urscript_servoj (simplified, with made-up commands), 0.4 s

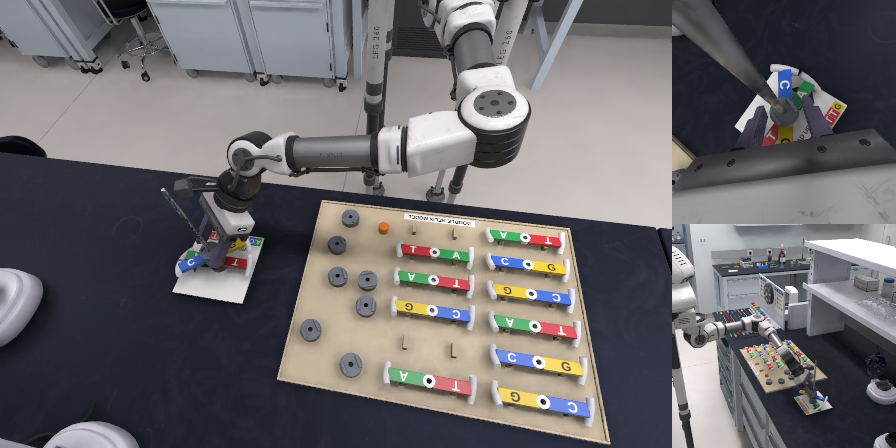R joints -14 90 99 103 124 54 -57, 735 -410 79, 44 -47 -76, -72 -70 2, 50. Torso joints 676. Base. Camera 1009 -78 668, -52 -14 -84, -17 98 -6
servoj([-0.2376, 1.5766, 1.7197, 1.7967, 2.1666, 0.9472, -0.9922])
rq_move(140)
set_torso([0.676])
set_base([0.000, 0.000, 0.0000])

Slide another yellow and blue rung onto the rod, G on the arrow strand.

servoj([-0.2439, 1.5826, 1.7137, 1.8077, 2.1597, 0.9537, -0.9926])
set_base([0.000, 0.000, 0.0002])
